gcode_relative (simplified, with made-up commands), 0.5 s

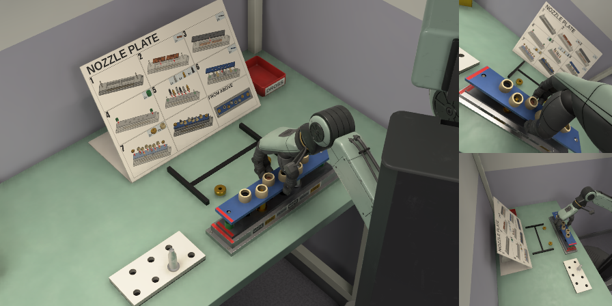R 338 342 85, 0 0 -100, 53 85 0, 47, tips 20 23 149, 31 89 150, 9 89 150, -13 48 72. Base. Camera -728 100 1235, 68 22 -70, 30 -96 -2

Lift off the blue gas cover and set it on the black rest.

G91 G1 X0.1 Y0.3 Z34.7 A0.0 B0.0 C0.0 S32.5
M100 (thumb) -1.1 -7.5 4.4
M100 (index) 0.4 4.1 1.0
M100 (middle) -0.7 4.1 1.3
M100 (ring) 0.0 2.0 -4.3
